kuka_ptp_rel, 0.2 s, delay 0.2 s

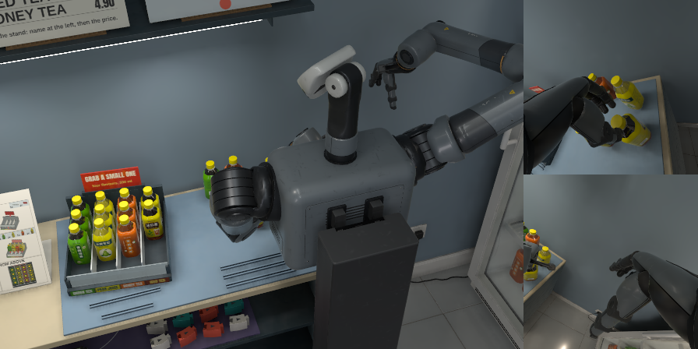R joints 49 130 -42 128 -73 47 -153, 441 -299 497, 0 0 -100, 100 -1 0, 96, tips 17 -13 122, 29 106 123, 6 107 125, -18 107 121. L joints 31 1 -55 79 -11 -96 92, 547 -40 177, 0 0 -100, -84 -55 0, 40, tips 17 -19 123, 26 -75 125, 6 -75 125, -13 -40 66. Torso joints 917. Camera -858 415 1476, 73 -20 -66, -28 -96 -3

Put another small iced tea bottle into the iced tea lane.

R: PTP_REL {A1 0.00, A2 0.00, A3 -0.07, A4 -0.04, A5 0.03, A6 -0.04, A7 -0.08}
L: PTP_REL {A1 -0.03, A2 -0.31, A3 -0.36, A4 -1.47, A5 -0.05, A6 0.90, A7 0.46}
L: GRIP(6.5)
L: SET_thumb({thumb_x -0.1, thumb_y -0.4, thumb_z -0.4})
